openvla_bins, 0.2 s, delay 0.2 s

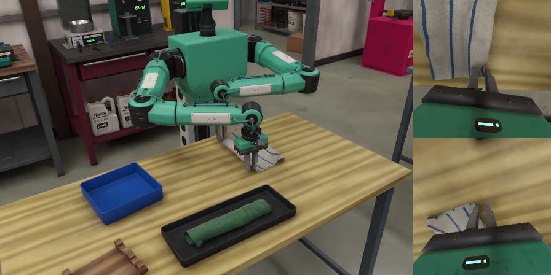R 161 105 1283, 5 88 48, -92 23 -33, 16. L 63 -3 1488, 5 88 47, -91 23 -34, 15. Base. Camera 736, -4 -88 -48

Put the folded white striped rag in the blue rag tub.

127 116 129 124 111 116 48 138 119 121 126 146 139 43 128 128 128
